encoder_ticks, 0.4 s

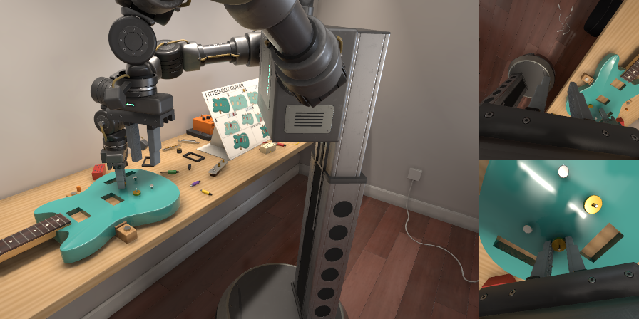R joints 87 -11 -111 54 -72 9 -33, 573 19 65, 0 0 -100, -17 99 0, 22. L joints 138 51 -126 130 -75 24 -129, 400 351 308, 0 0 -100, 92 -38 0, 31. Torso joints 745. Base. Camera 255 898 560, -5 -90 -43, -100 5 3
3035,1927,787,2667,1234,2147,1677,22,3622,2630,619,3531,1194,2327,575,31,745,0,0,2048

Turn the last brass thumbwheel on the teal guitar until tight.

3033,1925,790,2659,1229,2150,2305,18,3623,2631,619,3532,1193,2327,574,31,745,0,0,2048
